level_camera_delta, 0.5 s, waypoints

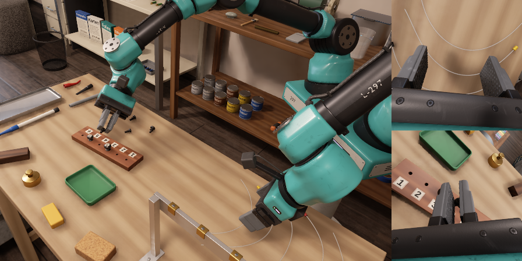R -210 520 681, -22 46 -86, -86 -51 -5, 11. L 165 522 425, -42 86 27, 55 0 84, 77. Camera 599, 4 61 79, 100 -6 0

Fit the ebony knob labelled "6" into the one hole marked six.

R460500520477530479489 L500500500500501500500
